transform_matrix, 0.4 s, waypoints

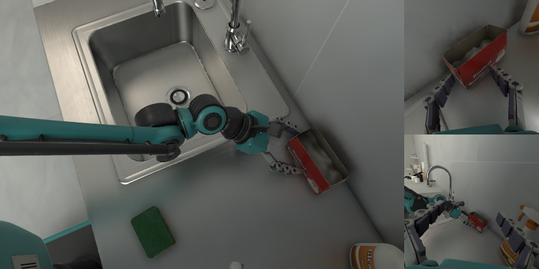R 619 -149 278, 66 75 -7, 75 -66 -7, 116. L 820 36 26, 70 -45 -55, -53 -85 1, 85. Camera 552 -71 665, 12 35 -93, 92 -40 -3
right matrix: 0.097 0.746 0.658 0.619 0.010 -0.662 0.749 -0.149 0.995 -0.066 -0.072 0.278; gripper: 0.116
left matrix: 0.472 -0.531 0.704 0.820 -0.289 -0.847 -0.445 0.036 0.833 0.007 -0.553 0.026; gripper: 0.085

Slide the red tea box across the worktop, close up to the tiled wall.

right matrix: 0.095 0.747 0.658 0.619 0.010 -0.662 0.750 -0.149 0.995 -0.065 -0.071 0.278
left matrix: 0.463 -0.531 0.710 0.836 -0.288 -0.847 -0.446 0.033 0.838 0.002 -0.545 0.026
